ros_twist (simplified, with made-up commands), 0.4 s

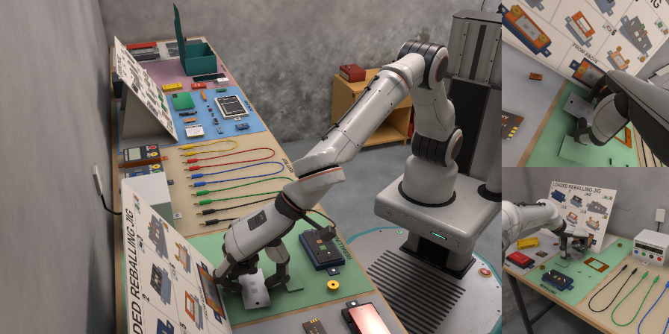R 792 -36 4, 1 -1 -100, 81 -58 2, 27, tips 23 33 157, 23 100 157, 9 62 96, -14 58 86, -31 57 77. Base. Camera 1254 452 721, -59 -61 -53, -70 71 -4

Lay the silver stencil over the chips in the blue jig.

twist: {linear: {x: 0.000, y: 0.001, z: 0.009}, angular: {x: 0.00, y: 0.00, z: 0.00}}
gripper: {position: 0.011}
thumb: {thumb_x: 0.003, thumb_y: 0.005, thumb_z: -0.007}
index: {index_x: 0.003, index_y: -0.005, index_z: -0.002}
middle: {middle_x: 0.000, middle_y: 0.000, middle_z: -0.003}
ring: {ring_x: -0.002, ring_y: 0.001, ring_z: -0.002}
little: {little_x: 0.000, little_y: 0.000, little_z: 0.000}
cmd_vel: {linear: {x: 0.000, y: 0.000}, angular: {z: 0.000}}
